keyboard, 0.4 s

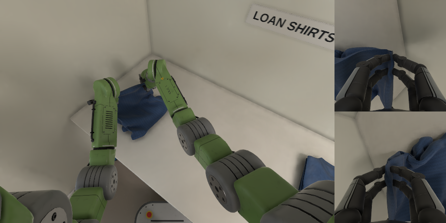R -114 640 624, -30 81 51, 42 59 -69, 2, tips 19 -12 145, 18 6 143, -18 9 144, -18 -10 145. L -292 640 518, -30 81 50, -42 -58 70, 0, tips 19 10 145, 18 -6 144, -18 -8 144, -18 9 145. Base. Head 0 56. Camera 805, 0 83 56, 100 0 0

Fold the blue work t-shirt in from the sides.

R> f9 s1 x2 L> f8 x1
